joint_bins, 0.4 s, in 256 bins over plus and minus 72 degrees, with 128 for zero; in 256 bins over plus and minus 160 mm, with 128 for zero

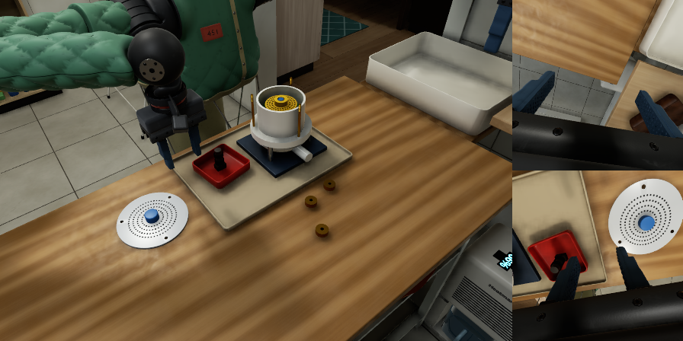R joints -31 104 42 130 -74 89 54, 543 -411 124, 0 2 -100, -9 -100 -2, 50. L joints 119 21 -102 71 116 -98 49, 885 55 321, 0 0 -100, 0 100 0, 110. Torso joints 475. Camera 1071 -658 604, -56 46 -69, 67 75 -5

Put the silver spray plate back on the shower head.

127 109 122 124 112 135 113 116 128 128 128 128 128 128 128 255 128
